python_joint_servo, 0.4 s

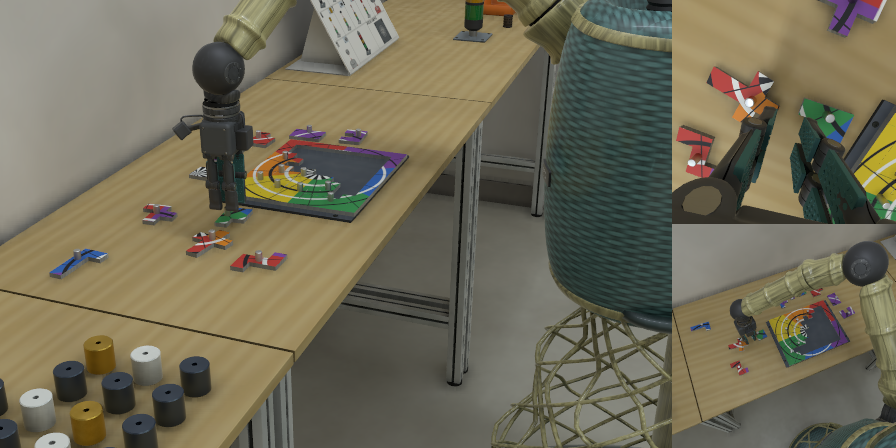R joints 135 13 31 101 -41 -49 57, 741 -67 71, -1 0 -100, -22 -98 0, 27. Torso joints 533. Base. Camera 484 1478 747, 4 -90 -43, -100 -4 -1
arm.servo_j([2.351, 0.221, 0.532, 1.770, -0.708, -0.853, 0.997])
arm.gripper.move(0.027)
torso.move(0.533)
base.move(0.000, 0.000, 0.000)

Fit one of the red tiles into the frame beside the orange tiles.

arm.servo_j([2.292, 0.148, 0.541, 1.651, -0.649, -0.863, 1.057])
